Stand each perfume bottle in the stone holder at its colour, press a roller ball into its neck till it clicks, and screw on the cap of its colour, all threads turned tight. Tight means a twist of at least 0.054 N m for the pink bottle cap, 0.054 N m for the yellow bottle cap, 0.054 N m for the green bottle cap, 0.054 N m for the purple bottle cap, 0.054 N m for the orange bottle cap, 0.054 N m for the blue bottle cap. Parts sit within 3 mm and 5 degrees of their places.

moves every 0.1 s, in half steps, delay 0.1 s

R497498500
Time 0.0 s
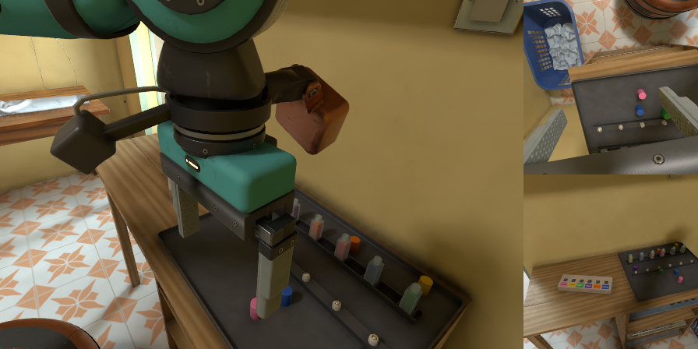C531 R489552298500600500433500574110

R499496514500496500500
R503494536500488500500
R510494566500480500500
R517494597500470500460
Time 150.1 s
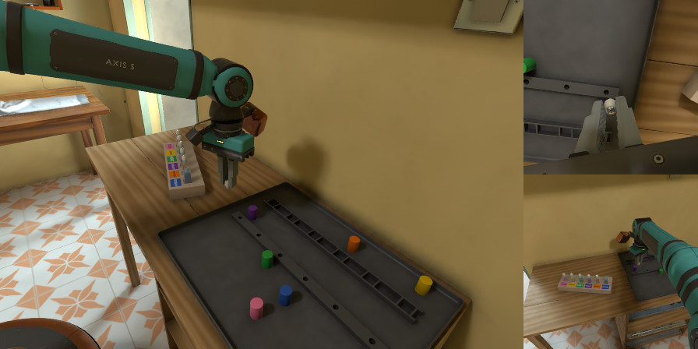C531 R479593399500600499415501553014

R398498616
R400498615
R400498612
R408500606
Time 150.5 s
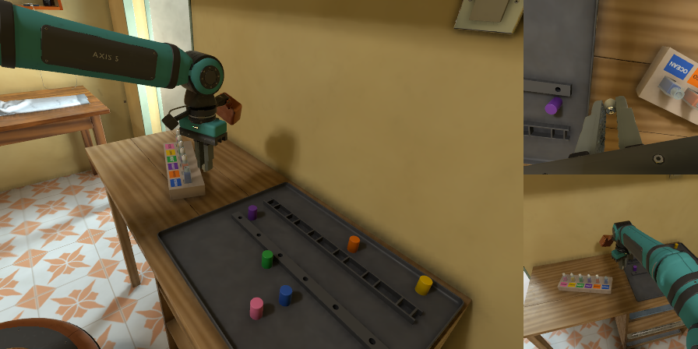C531 R463593417500600499415501553014

R424510585
R445520563
R469520535
R485512517
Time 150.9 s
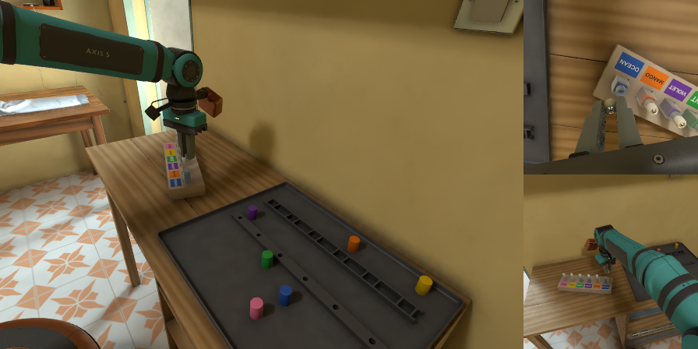C531 R450594432500600499415501553014

hold
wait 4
R500498497
R499498496
hold
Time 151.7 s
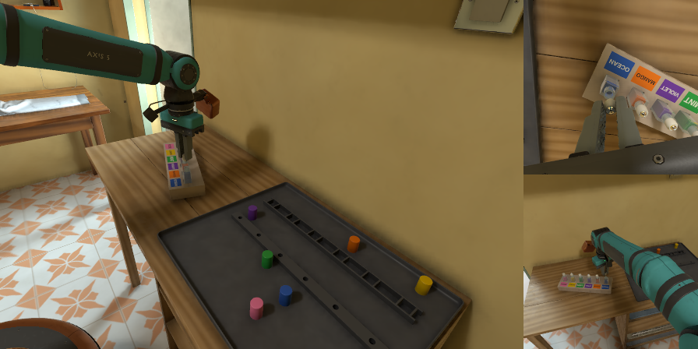C531 R448596434500600500415500553014

hold
hold
hold
R500510497
R502522499
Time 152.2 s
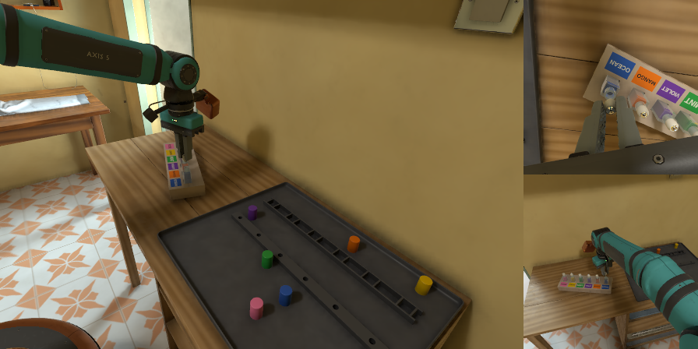C531 R448596434500600500415500553014

R502526499
R502522499
R499516498
R499512498
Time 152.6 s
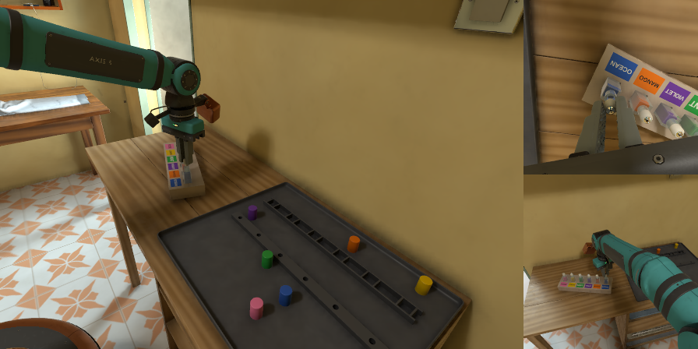C531 R449600434500600500415500553014

R499508498
hold
hold
hold
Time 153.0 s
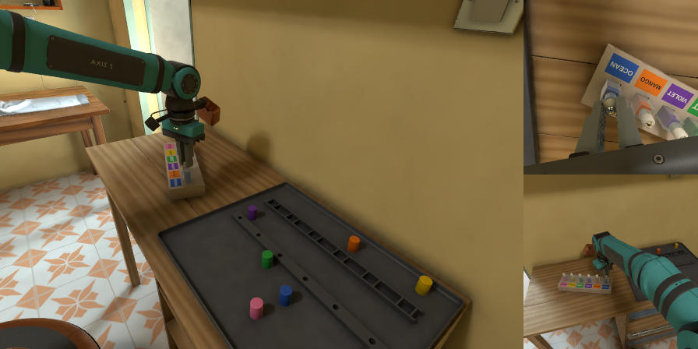C531 R449602433500600500415500553014

R499502498
R499506498500500500510
R499506498500500500507
hold
hold
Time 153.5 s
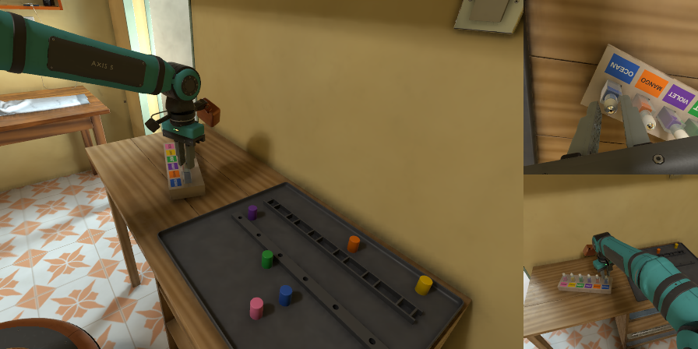C531 R449603433500600500415500553023

hold
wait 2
R499484498
R499472498
R499468498
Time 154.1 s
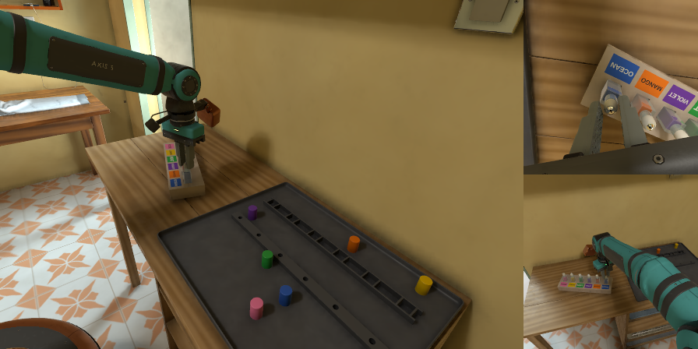C531 R449602433500600500415500553021

R499476498
R499486498
R499492498
hold
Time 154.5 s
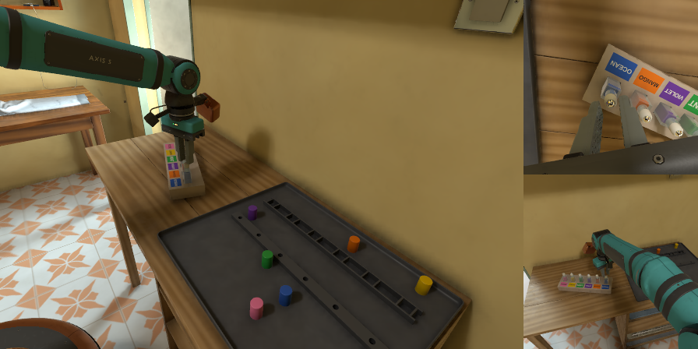C531 R449599433500600500415500553021

R499496498500500500479
hold
hold
hold
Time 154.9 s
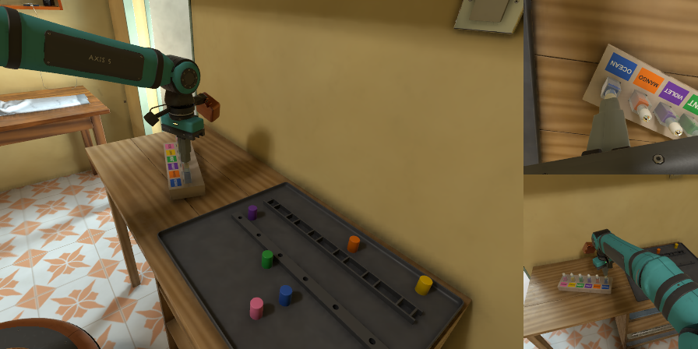C531 R449598433500600500415500553000

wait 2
R499510498
R499520498
R499534498
R499540498
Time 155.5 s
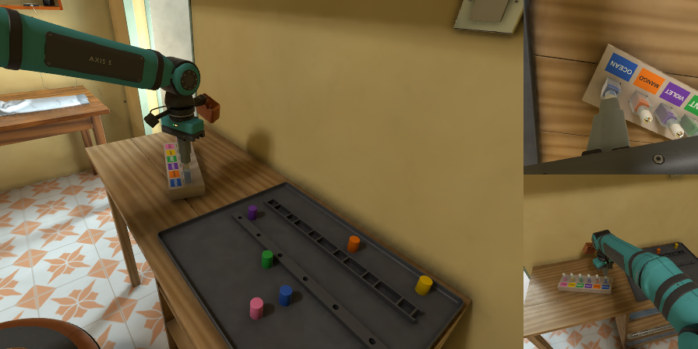C531 R449599433500600500415500553000

R499544498500500500500
R499544498
hold
hold
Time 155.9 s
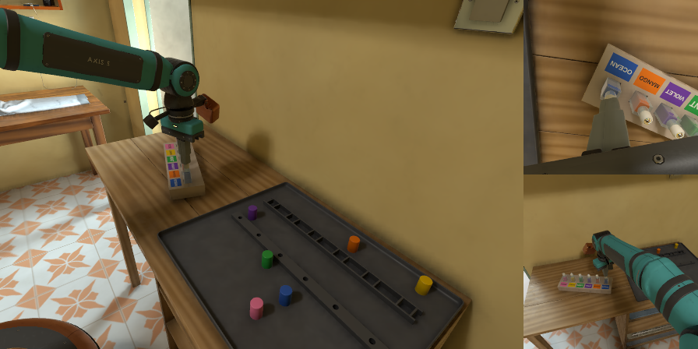C531 R449600433501600501415500553000

hold
R499520498
R499494498498498501500
R502456496498492501500
R504422486498482501500
R519416451500470500500
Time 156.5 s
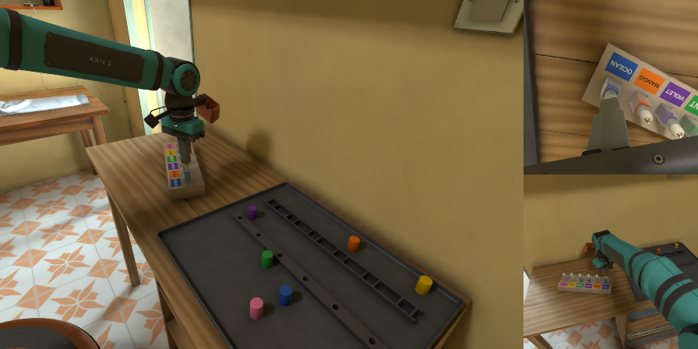C531 R449599434500600500415500552000

R538440413500462500538
R555472383500456500500
R562490373500454500500
R563496369500452500500
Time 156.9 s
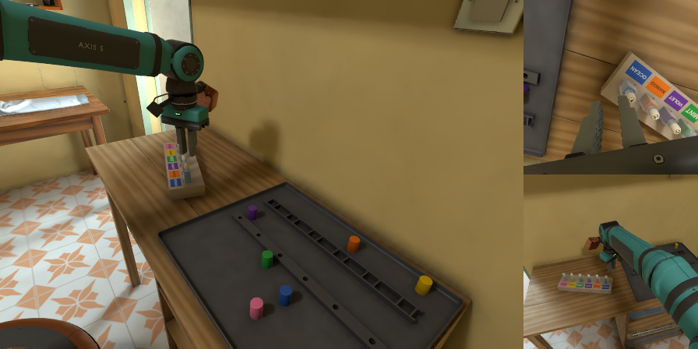C531 R454589423500600500407500536030

R562496367500452500500
R564498366499452498500
R564498366499452498500
R564498366499452498500
